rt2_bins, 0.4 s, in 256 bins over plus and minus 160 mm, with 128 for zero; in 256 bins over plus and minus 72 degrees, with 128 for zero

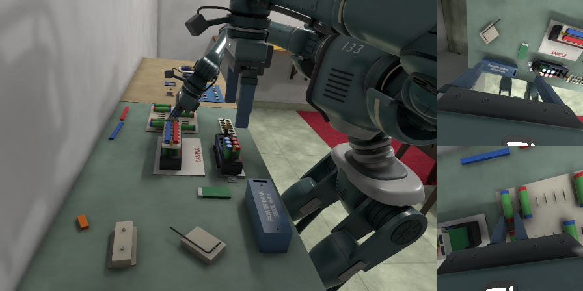R 500 -226 27, 49 0 -87, -1 -100 0, 17. L 378 175 239, 0 0 -100, 0 -100 0, 110. Base. Camera 488 665 417, -16 -87 -46, -99 12 11

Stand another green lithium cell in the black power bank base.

0 106 144 151 132 150 109 232 128 128 128 128 128 128 0 128 128 128
